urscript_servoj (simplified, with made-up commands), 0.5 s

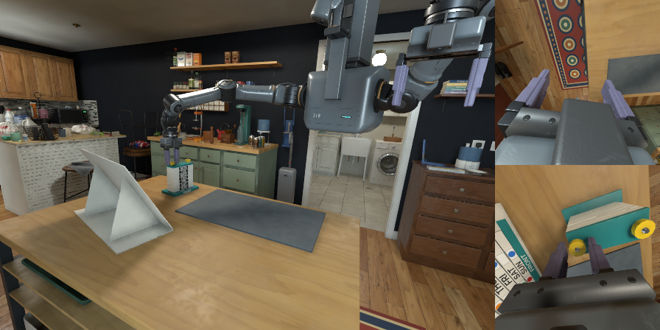R joints 98 52 -129 48 -68 25 -3, 532 -602 173, 0 0 -100, -100 -6 0, 37. L joints 141 32 -143 76 -83 44 117, 541 374 470, 0 0 -100, 0 -100 0, 94. Torso joints 778. Base. Camera 1086 425 432, -72 -66 -23, -68 73 5
right: servoj([1.7184, 0.8989, -2.2503, 0.8465, -1.1910, 0.4316, -0.0549])
right: rq_move(153)
left: servoj([2.4657, 0.5607, -2.4921, 1.3319, -1.4523, 0.7762, 2.0364])
left: rq_move(0)
set_torso([0.778])
set_base([0.000, 0.000, 0.0000])

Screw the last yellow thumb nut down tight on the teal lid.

right: servoj([1.7434, 0.8998, -2.2959, 0.8682, -1.1664, 0.4502, -1.1622])
left: servoj([2.4673, 0.5579, -2.4931, 1.3283, -1.4549, 0.7795, 2.0329])
set_torso([0.776])
set_base([0.000, 0.000, -0.0001])
